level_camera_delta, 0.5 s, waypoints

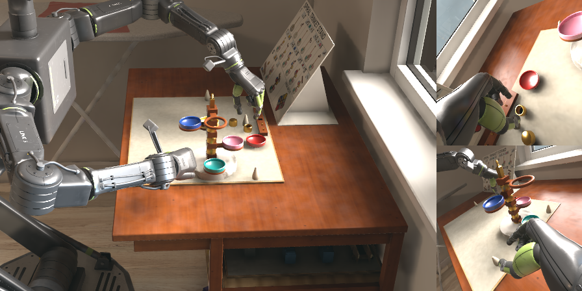R -111 900 1460, -41 59 70, 86 0 51, 19, tips 15 23 124, 15 71 125, 7 43 74, -10 40 66, -21 39 60. L 105 911 1761, 1 100 4, -87 -1 50, 23, tips 15 -21 124, 15 -73 126, 6 -43 74, -10 -41 66, -21 -38 59. Base. Camera 982, 1 50 86, 100 -2 0

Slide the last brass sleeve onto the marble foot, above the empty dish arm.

R500500499499499499501t500500500i500500500m500500499r500500500l500500500 L507523511496508501501t500500500i500500500m500500500r500501500l500499501 B500500500
